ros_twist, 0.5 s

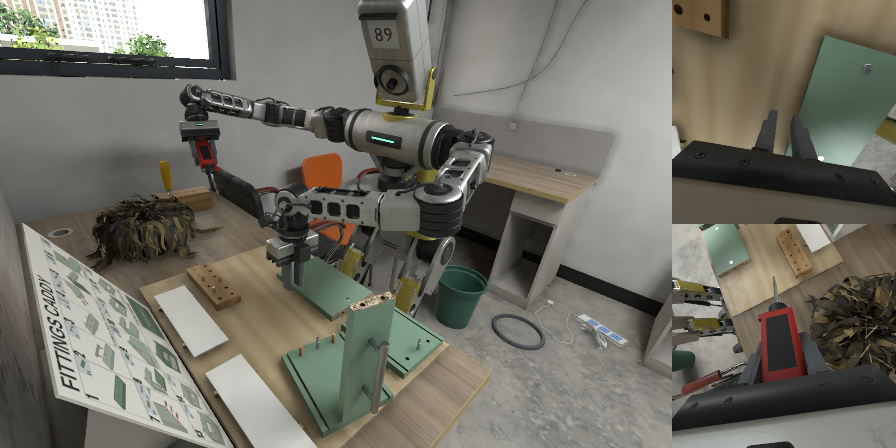R 402 -444 243, 15 53 -84, 96 -29 -1, 42. L 450 29 66, 0 0 -100, -100 6 0, 20. Base. Camera 869 530 533, -67 -60 -43, -69 72 6

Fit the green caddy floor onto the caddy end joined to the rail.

right_twist: {linear: {x: 0.000, y: 0.000, z: 0.000}, angular: {x: 0.00, y: 0.00, z: 0.00}}
right_gripper: {position: 0.032}
left_twist: {linear: {x: 0.002, y: 0.006, z: -0.049}, angular: {x: -0.02, y: 0.02, z: 0.00}}
left_gripper: {position: 0.020}
cmd_vel: {linear: {x: 0.000, y: 0.000}, angular: {z: 0.000}}
